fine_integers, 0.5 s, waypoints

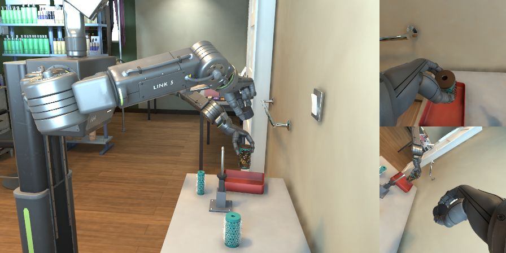R 586 -177 403, 40 25 -88, 18 92 34, 24, tips 13 21 104, 20 56 105, 5 59 105, -9 36 47, -18 35 43. L 590 262 153, 27 -45 -85, -85 -53 1, 45, tips 13 -10 105, 19 -68 105, 5 -68 105, -8 -35 47, -18 -35 43. Base. Camera 600 -982 573, -18 95 -25, 98 18 1
58614,-17687,40297,3423,27108,4366,2398,1275,2139,10430,2007,5649,10464,541,5945,10505,-875,3628,4701,-1842,3471,4293,59003,26224,15279,24349,-13465,6905,4523,1250,-999,10465,1949,-6763,10520,464,-6800,10495,-798,-3516,4719,-1811,-3468,4298,0,0,0

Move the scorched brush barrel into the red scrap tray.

58632,-17687,40303,3339,27186,4347,987,1394,4007,9850,1868,4861,10260,482,4845,10091,-903,3568,4654,-1808,3473,4299,59410,27317,8079,24477,-13505,6818,3044,1482,-4015,9761,1809,-5033,10220,457,-5286,10120,-804,-3530,4698,-1759,-3395,4354,-36,6,1
